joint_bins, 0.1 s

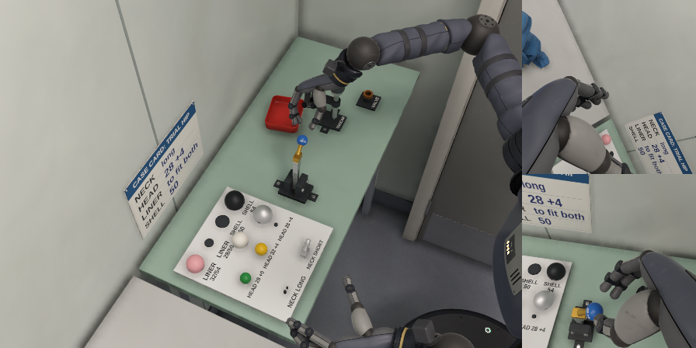R joints 114 76 -103 107 -97 63 -104, 554 -353 1047, 12 48 -87, 85 -51 -16, 28, tips 14 26 123, 24 70 125, 5 68 124, -10 41 63, -22 39 57. L joints 42 48 -16 144 -143 83 -42, 497 166 1170, 61 -78 -14, -74 -62 26, 96, tips 15 12 123, 21 -106 124, 4 -106 125, -13 -107 122, -28 -104 102. Torso joints 647. Camera 524 556 2058, 9 -59 -80, -99 -11 -3

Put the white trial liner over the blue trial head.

126 120 129 126 124 127 121 158 128 127 128 128 128 128 128 128 128 128 128 129 128 128 128 129 128 127 129 128 130 129 255 128 128 128 128 128 128 128 128 128 128 128 128 128 128 128 128
